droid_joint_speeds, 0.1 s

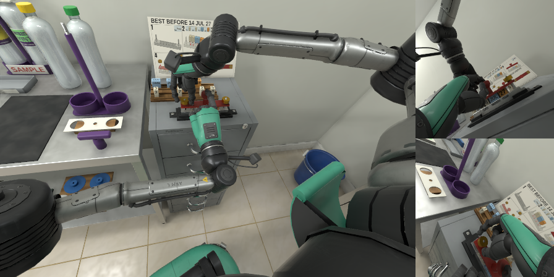R joints 124 69 -111 121 70 -59 49, 524 -212 924, 1 0 -100, 98 19 1, 10, tips 1 29 125, 30 63 126, 6 45 70, -10 41 63, -21 41 56. L joints 76 -12 -106 86 -35 -90 103, 474 -256 895, 86 -25 -45, -44 10 -89, 0, tips 32 -78 94, 29 -110 121, 6 -40 64, -10 -37 59, -22 -38 55. Torso joints 183. Base. Head -31 40. Camera 157 -43 1223, 51 -40 -76, -50 -86 10

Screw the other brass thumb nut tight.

[0.00, 0.00, 0.00, 0.00, 0.00, 0.00, 0.00, 1.00, 0.048, 0.049, -0.005, -0.029, -0.051, -0.014, 0.000, 0.000, 0.000, 0.000, 0.000, 0.000, 0.000, 0.000, 0.000, 0.00, 0.00, 0.00, 0.00, 0.00, 0.00, 0.00, 1.00, 0.000, 0.000, 0.000, 0.000, 0.000, 0.000, 0.000, 0.000, 0.000, 0.000, 0.000, 0.000, 0.000, 0.000, 0.000, 0.000, 0.000, 0.000, 0.00, 0.00, 0.00]
